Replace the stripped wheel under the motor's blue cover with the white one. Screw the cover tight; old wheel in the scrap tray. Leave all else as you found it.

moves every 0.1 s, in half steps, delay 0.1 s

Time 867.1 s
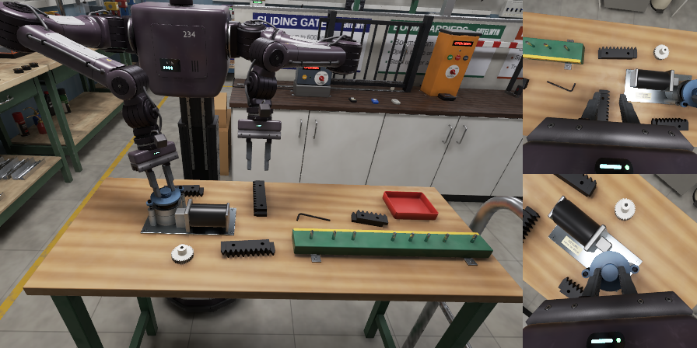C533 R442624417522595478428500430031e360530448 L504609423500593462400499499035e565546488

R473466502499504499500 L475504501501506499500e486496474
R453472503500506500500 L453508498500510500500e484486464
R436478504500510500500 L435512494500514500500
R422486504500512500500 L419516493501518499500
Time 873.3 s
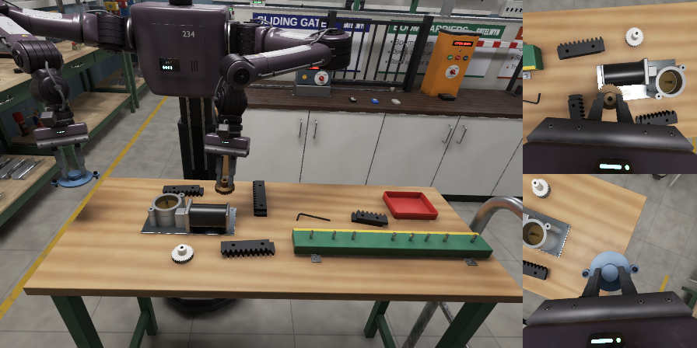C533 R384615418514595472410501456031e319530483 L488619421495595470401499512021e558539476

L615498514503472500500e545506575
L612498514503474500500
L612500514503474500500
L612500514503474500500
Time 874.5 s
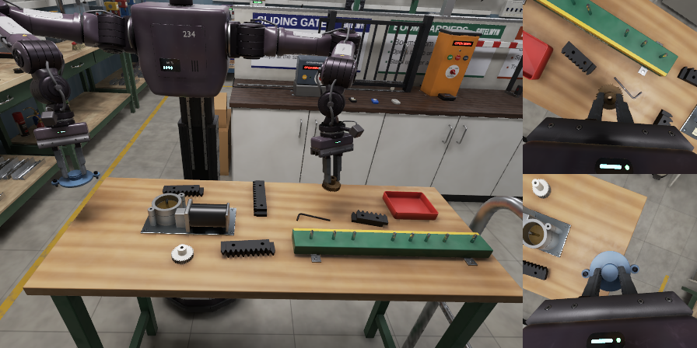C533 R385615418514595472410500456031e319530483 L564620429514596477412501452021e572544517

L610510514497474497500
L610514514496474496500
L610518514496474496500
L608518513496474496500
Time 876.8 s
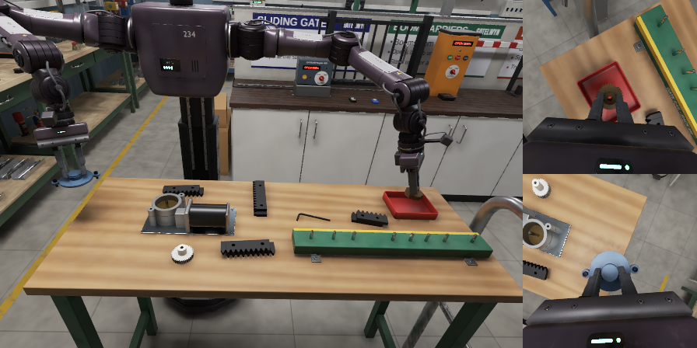C533 R385615418514595472410500456031e319530483 L624630436529594481445500416021e571545513

L499524501
L500530503
L500534503
L499532501
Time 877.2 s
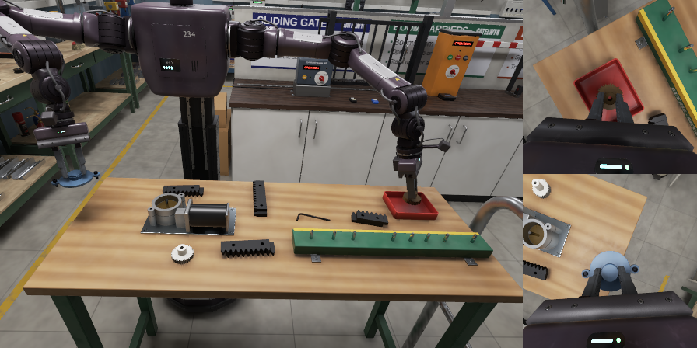C533 R385615418514595472410500456031e319530483 L624637436529594481445500416021e571546510

L496524502
L497516503
L499508501
L499502501499500499521
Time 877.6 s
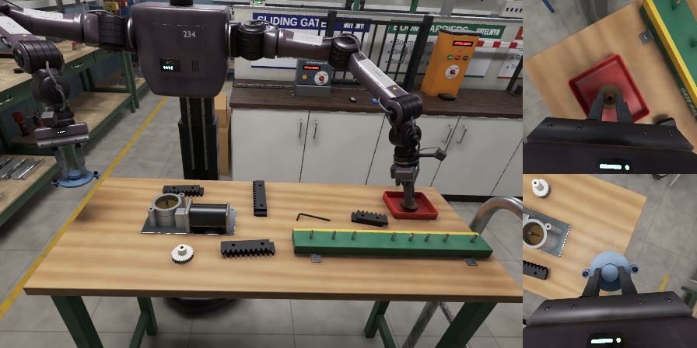C533 R385615418514595472410500456031e319530483 L624642436529594481445500416021e571547509

hold
hold
hold
hold
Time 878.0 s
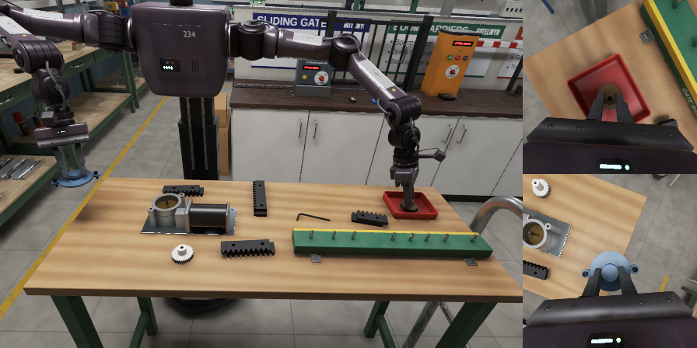C533 R384615418514595472410500456031e319530483 L624643435529594481445500416030e571547509

hold
L497498503
hold
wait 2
L499488501
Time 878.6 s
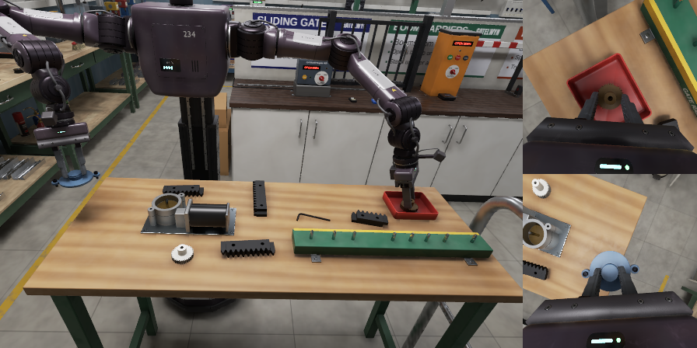C533 R385615418514595472410500456031e319530483 L624643436529594481445500416042e571547509

L496478502
L490466499
L479458497501504501503
L459454489501510501500
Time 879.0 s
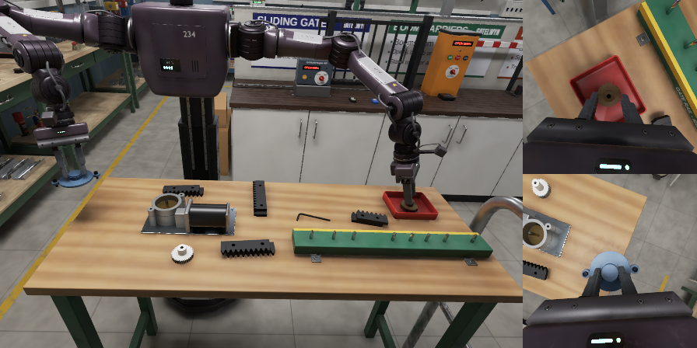C533 R385615418514595472410500456031e319530483 L623638435529594481445500417042e571546511

L438458481501512501500
L420466475501516501500
L404476471501520501500
L398480469500522503500
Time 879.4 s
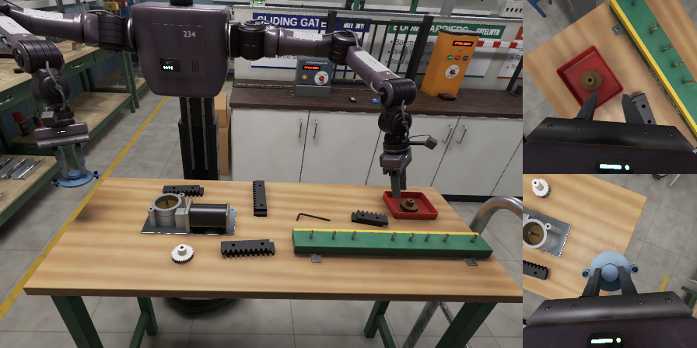C533 R384615418514595472410500456031e319530483 L605629429525594479434501425045e572544514

L397480467500522503500
L395480469503522503500
L395482469503522503500
L395486469501522501500
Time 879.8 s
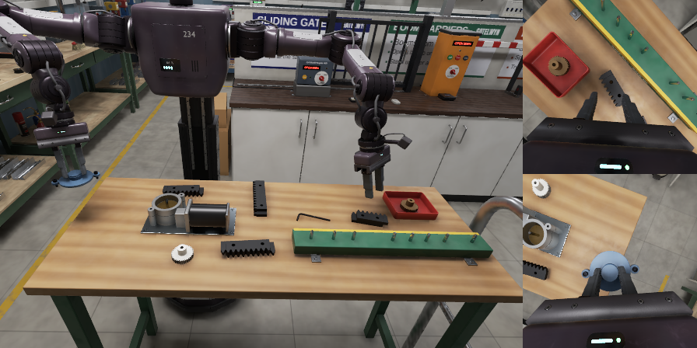C533 R385615418514595472410500456031e319530483 L585626423520595476424500435045e571544513

L395488469501522501500
L395492469501522501500e494498454
L394494467500522503500e491496451
L394496467499524501500e489500447
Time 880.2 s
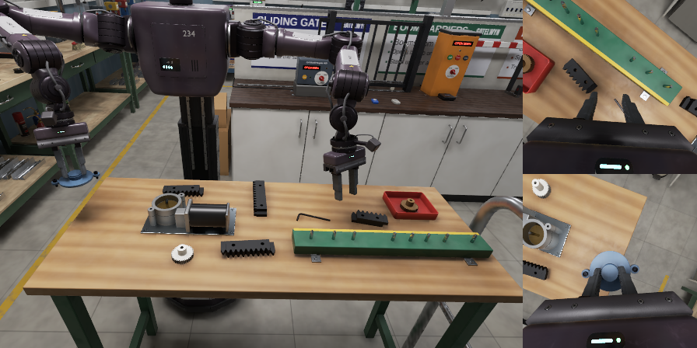C533 R384615418514595472410500456031e319530483 L562624415515595474414500449045e570545505

L395498469499524501500e484502444
L397498467499522501500
L395498469499522501500
L395498469497522500500
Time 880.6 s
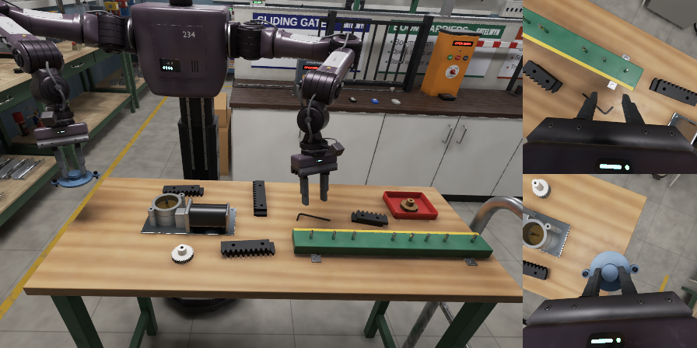C533 R384615418514595472410500456031e319531483 L539624408510595471406499465045e567545494

L397498467497522500500
L397498467497522500500
L395498469497522500500
L395498469497522500500e455498434
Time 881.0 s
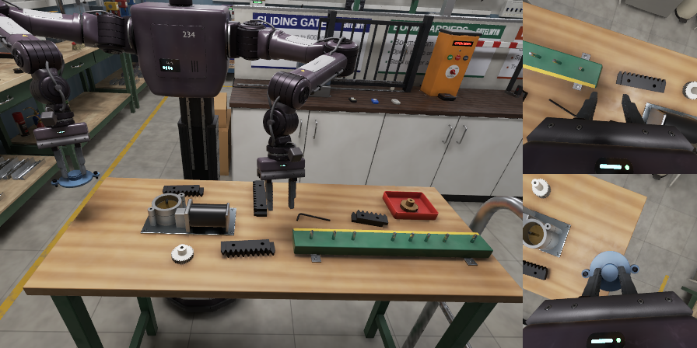C533 R384615418514595472410500456031e319531483 L516624400505595468402499481045e561546480

L395498469497522500500
L397496467497522500500
L395498469497522500500
L395498469496522499500
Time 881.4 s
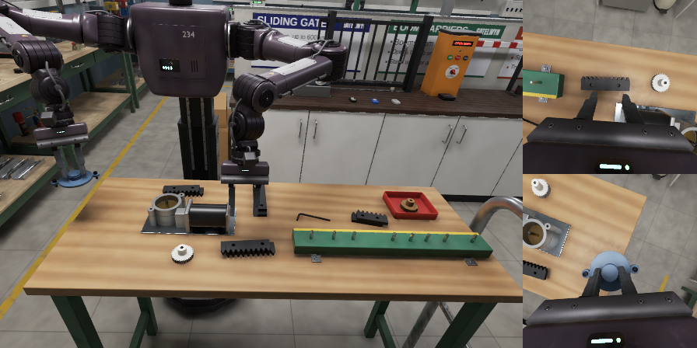C533 R384615418514595472410500456031e319530483 L490624392499594466400499500045e546546463

L398498469496522499500
L403506470496522502500
L410516474496522502500
L427524479496518499500
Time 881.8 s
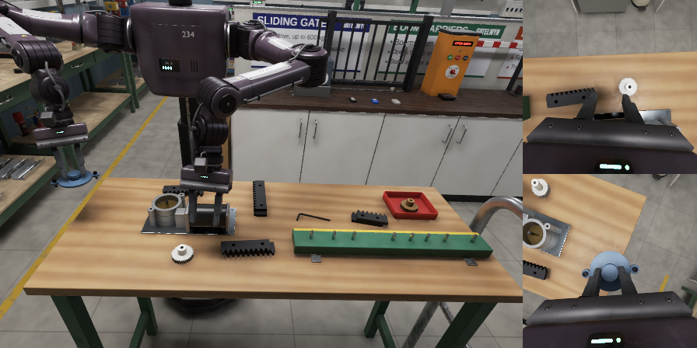C533 R384615418514595472410501456031e319530483 L471625385494593465401499515045e535547455

L444528484496516499500e448508477
L463526490497512500500
L480520495499508501500
L494512500
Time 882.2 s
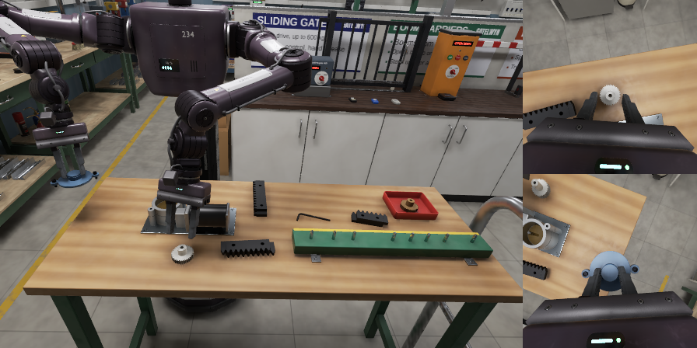C533 R384615418514595472410501456031e319530483 L459631381491593464403500526045e525549450

hold
hold
hold
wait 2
L503500503
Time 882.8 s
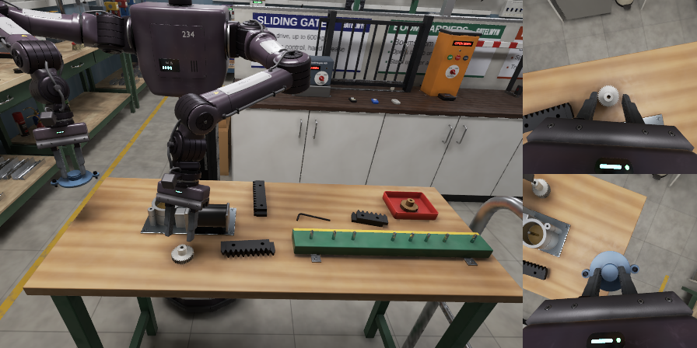C533 R384615418514595472410501456031e319530483 L459632381490593464404500527045e524550450

L506500503
hold
hold
hold
L502506504
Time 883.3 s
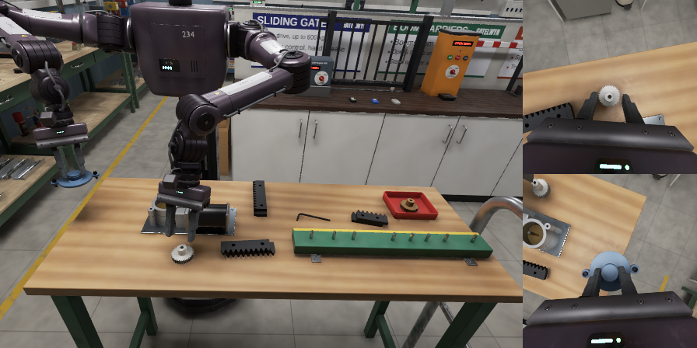C533 R384615418514595472410501456031e319530483 L459632381490593464404500527045e524550450

L502516504
L502526504
L501532501
L501534501
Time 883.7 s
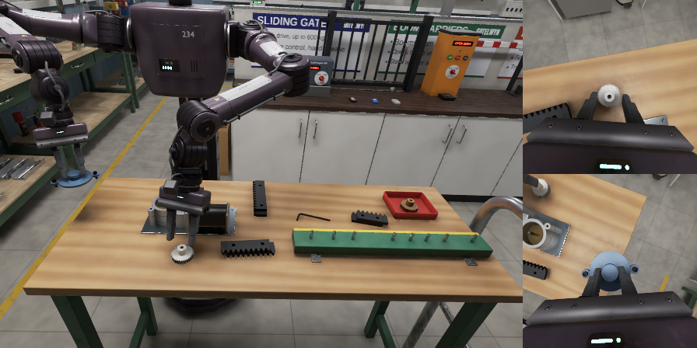C533 R384615418514595472410501456031e319530483 L459638382490593464404500527045e524553450

L503532503
L503522503
L502512504
L500504503
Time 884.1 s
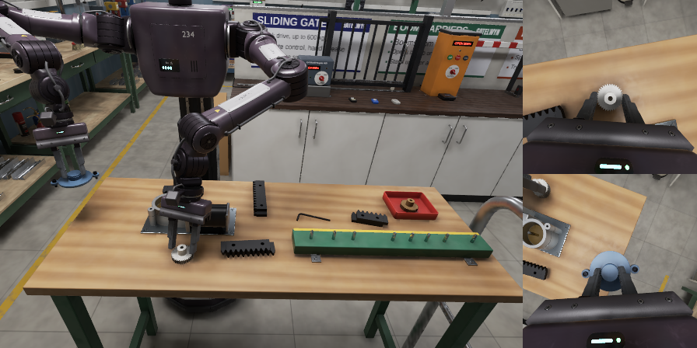C533 R384615418514595472410501456031e319530483 L459643382490593464404500527045e523555450

hold
hold
L503498503500500500460
L503498503500500500460
L503498503499500501460
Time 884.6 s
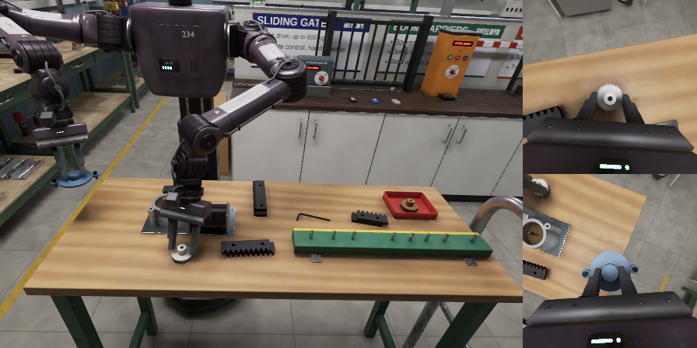C533 R384615418514595472410501456031e319530483 L459644382490593464404500527043e523555450

L500498503499500501460
L500498503500500500472
hold
hold
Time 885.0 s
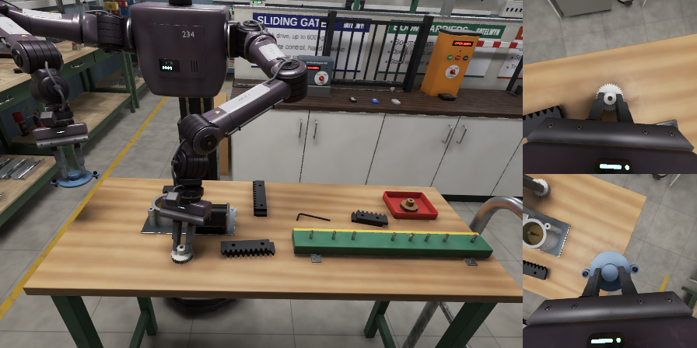C533 R384615418514595472410501456031e319530483 L459643382490593464404500527021e523555450

hold
L503498503
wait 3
L501490501
L501478501
L502462504
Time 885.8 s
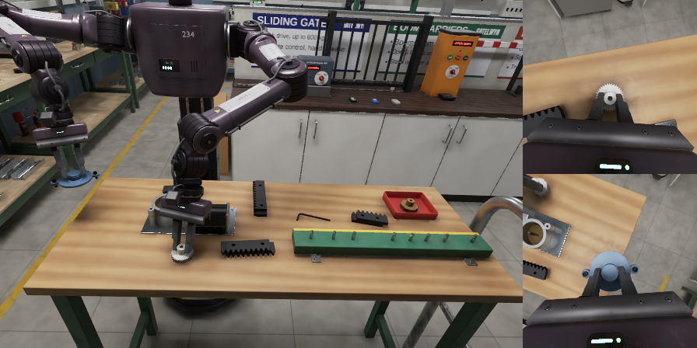C533 R384615418514595472410501456031e319530483 L459642381490593464404500527021e523555450

L500448508500502500500
L496432516500504500500
L492426523500506500500
L483434539500510500500
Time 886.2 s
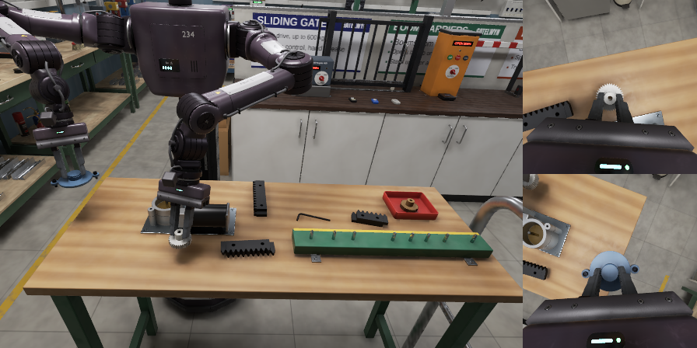C533 R384615418514595472410501456031e319530483 L458628384489592464404500529021e526548450

L475448556500512500500
L467466573500514500500
L464480584500514500500
L461492589500512500500e499494499
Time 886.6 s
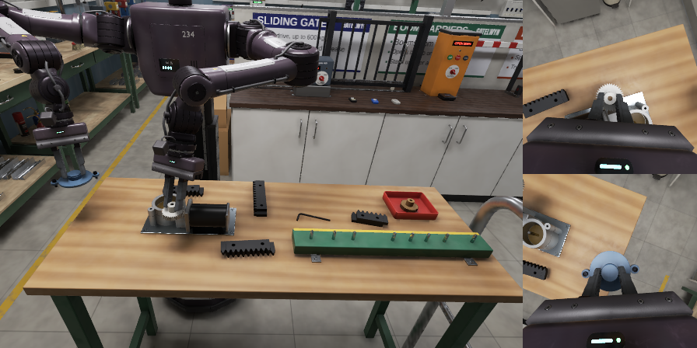C533 R384615418514595472410501456031e319530483 L451620399485592465408500539021e529546451

L461498586500512500500
L466506572500510500500
L475514556503508500500
L486516536
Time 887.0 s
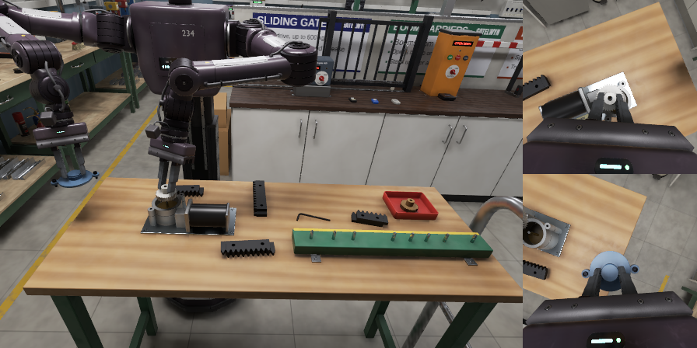C533 R384615418514595472410501456031e319530483 L443621415483593466411500546021e527546451

L495516520500504500500
L499514510
L502510504
L501504501
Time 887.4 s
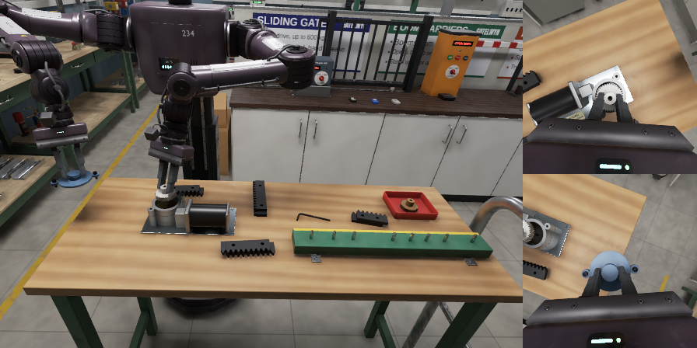C533 R384615418514595472410501456031e319530483 L442624417482593467412500547021e526548451

hold
hold
L501500501
L503504503
L503508503
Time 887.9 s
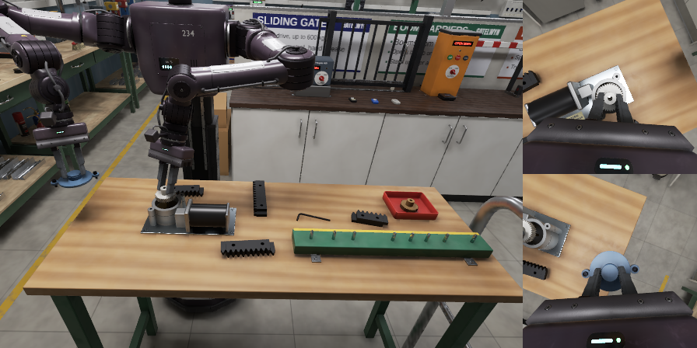C533 R384615418514595472410501456031e319530483 L442625417482593467412500547021e526548450

L501510501
L501512501
L503512503
L503514503
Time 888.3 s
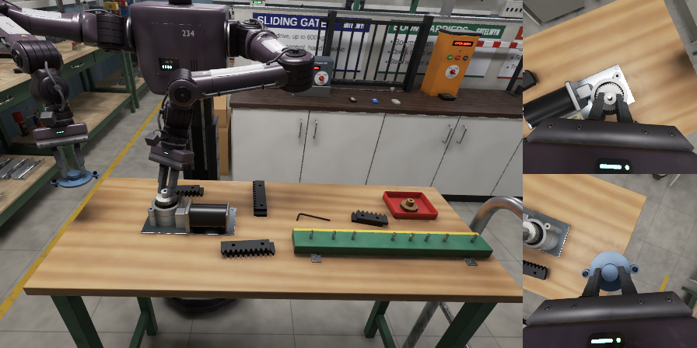C533 R384615418514595472410501456031e319530483 L442628417482593467412500547021e526550451

L503518503
L501518501
L501518501
L502514504
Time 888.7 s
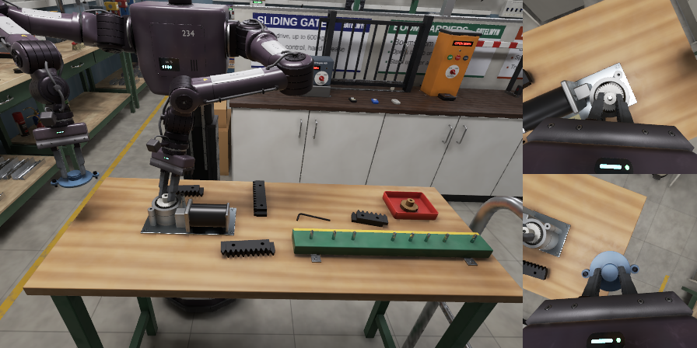C533 R384615418514595472410501456031e319530483 L442632417482593467412500547021e526551451

L502510504
hold
hold
L503502503500500500514
hold
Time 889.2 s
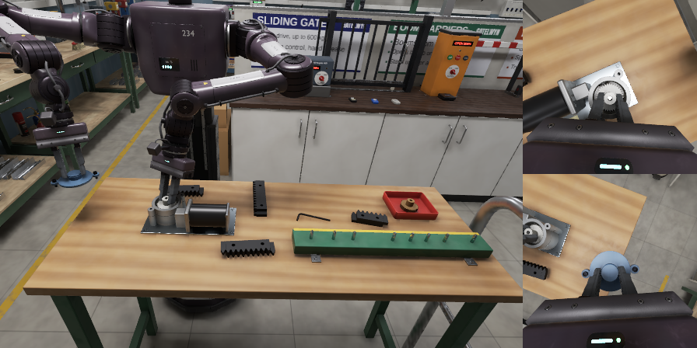C533 R384615418514595472410501456031e319530483 L442634417482592466412500547021e526552451

hold
hold
hold
hold
L501496501
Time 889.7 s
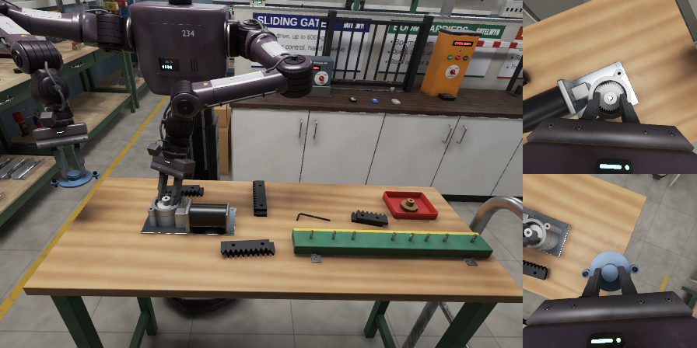C533 R384615418514595472410501456031e319530483 L442634417482593467412500547035e526553451

L501492501
L501484501
L506474503
L513468504500498500487
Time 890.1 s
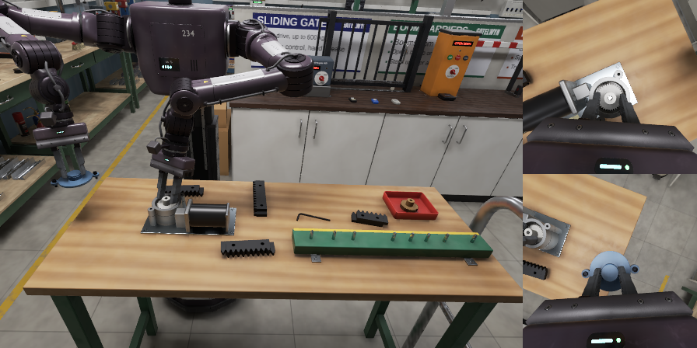C533 R384615418514595472410501456031e319530483 L442631417482593466412500547035e527551451

L527464506500494500500
L546460507500488500500
L568462509500484500500
L587466509500480500500e558474535
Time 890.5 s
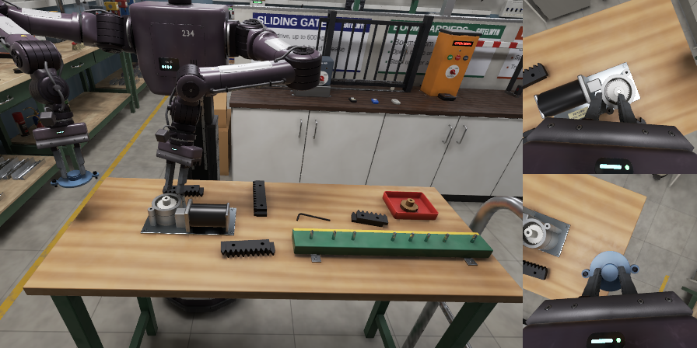C533 R384615418515595472410501456031e319530483 L450624418484593465409500542022e531548453

R513498504 L597470510500478500500e564458540
R526498505500496500500 L602472513500476500500e567466551
R546500507500492500500 L605472513500476500500e567480560
R564502507500490500500 L607474511501476499500e562478563
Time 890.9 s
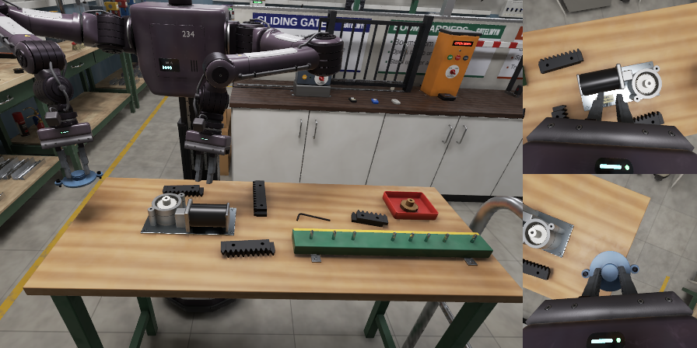C533 R389615419515595473412501453031e321529480 L474616420491592463403500523022e550540466

R580504508499486501500 L604472512501476499500e555474567
R588504508499484501500 L601472512500476500500e551480572
R590504512500484500500 L590476512500478500500
R591500511500484500500 L573478510500482500500
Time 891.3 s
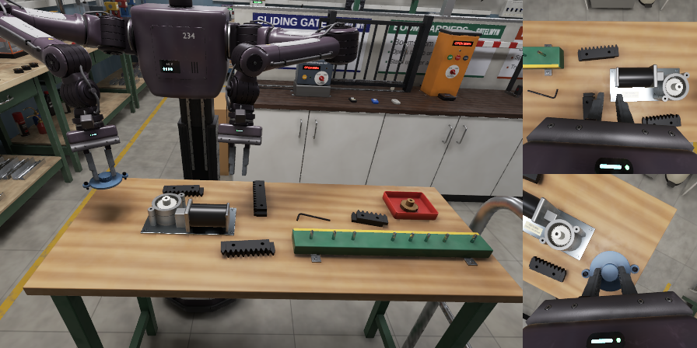C533 R406617420517595474417500445031e329528470 L493611422497592462400500507022e559537478

R591504511500484500500e568494441 L553486508500488500500
R590504509501484499500e572494446 L534490504501492499500
R582506508500486497500e565498456 L516496504
R570510510499488499500
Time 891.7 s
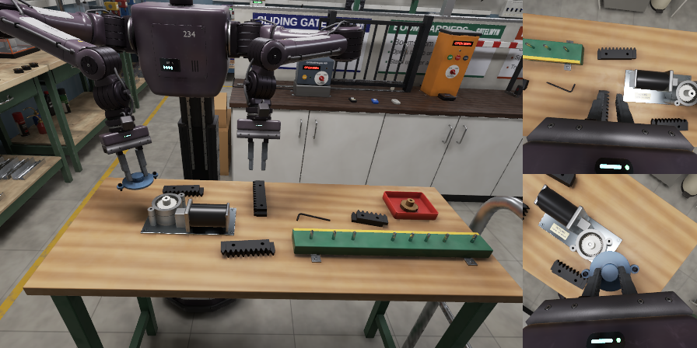C533 R428618422520595477425500434031e346526455 L504609423500593463400500499022e565537488

R551510506499490499500
R533510506500494500500
R516508506
R503506503
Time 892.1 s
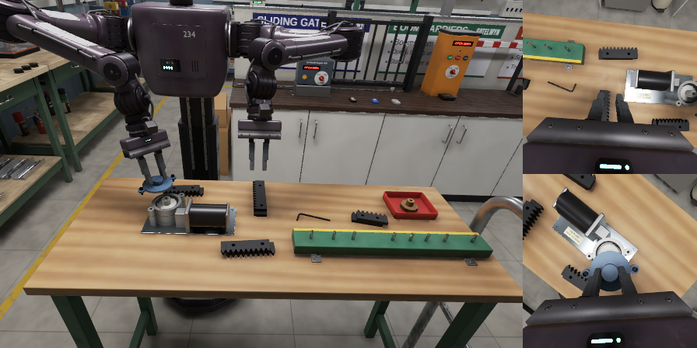C533 R436621423521595478428500430031e353527452 L504609423500593463400500499022e565537488

R499504501
hold
hold
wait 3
R494498503 L496498502
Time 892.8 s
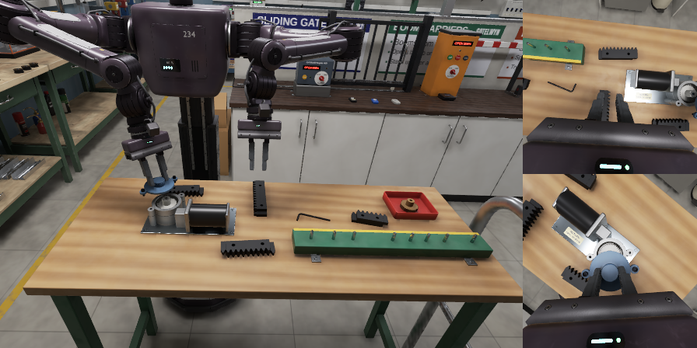C533 R437622423521595478428500431031e354528451 L504609423500593463400500499022e565537488

L493496502
hold
L497498503
hold
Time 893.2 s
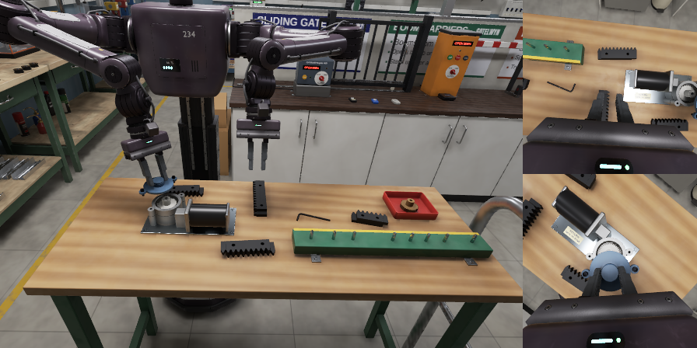C533 R436622423521595478428500431031e354528451 L504609423501593463400500499022e564537488

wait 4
L499498501
hold
R501498499
R505500494500498500500
R511502488
R515504484
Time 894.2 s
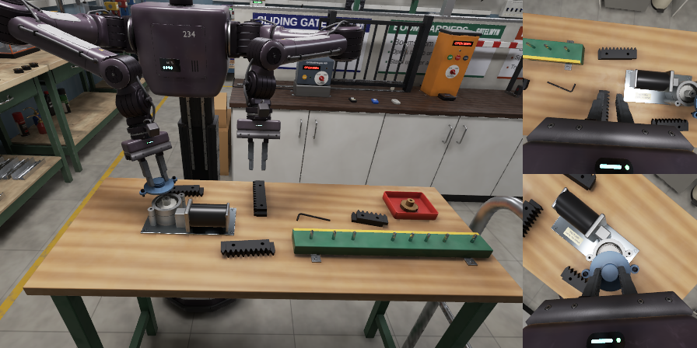C533 R437622422521595478428500430031e355528451 L504609423501593463400500499022e564537488

R519506482
R518508484
R511510488499500499500
R505512494
